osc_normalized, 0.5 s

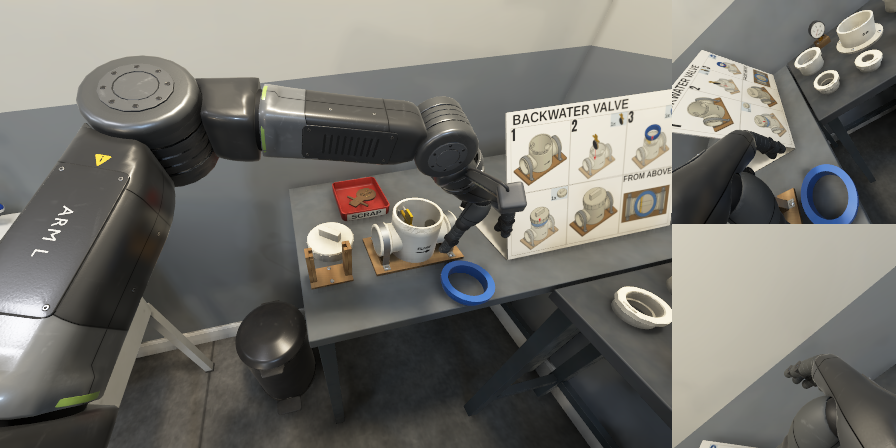R 439 -470 381, 98 0 -21, -1 -100 -1, 96, tips 15 -12 123, 21 106 124, 4 106 125, -13 107 122, -28 104 102. L 536 -89 130, 0 -1 -100, -60 80 -1, 96, tips 15 12 123, 24 -104 125, 6 -106 125, -10 -40 66, -21 -39 60. Base. Head 18 33. Camera 163 25 466, 69 26 -67, 30 -95 -5

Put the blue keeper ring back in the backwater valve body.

[0.000, 0.000, 0.000, 0.000, 0.000, 0.000, -1.00, 0.000, 0.000, 0.000, 0.000, 0.000, 0.000, 0.000, 0.000, 0.000, 0.000, 0.000, 0.000, 0.000, 0.000, 0.000, -0.039, -0.077, -0.317, 0.015, 0.010, 0.078, -1.00, 0.000, 0.000, 0.000, 0.000, 0.000, 0.000, 0.000, 0.000, 0.000, 0.000, 0.000, 0.000, 0.000, 0.000, 0.000, 0.000, 0.000, 0.000, 0.000, 0.000]
